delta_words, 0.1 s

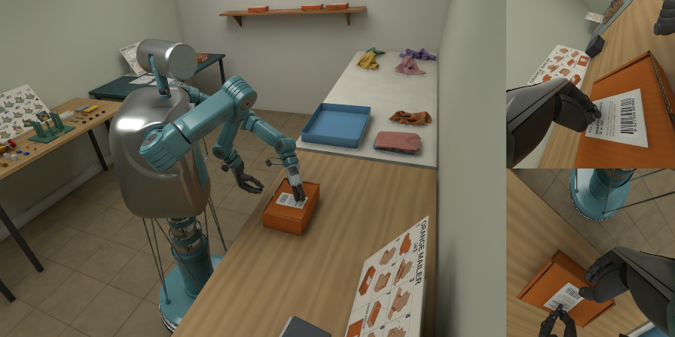R -49 795 1053, 85 42 -31, -32 89 32, 18, tips 15 31 125, 21 62 125, 4 66 127. L 105 838 1018, 17 97 -15, -17 18 97, 0, tips 13 -49 118, 22 -43 123, 3 -50 125. Base. Camera 1686, -5 55 83, 100 9 0

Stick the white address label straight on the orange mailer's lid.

R right 0 tipaway 0 close 2t500500499i500501500m500496499 L left 2 down 5 away 2 tipaway 0t498507502i503493503m500500500 B500500500
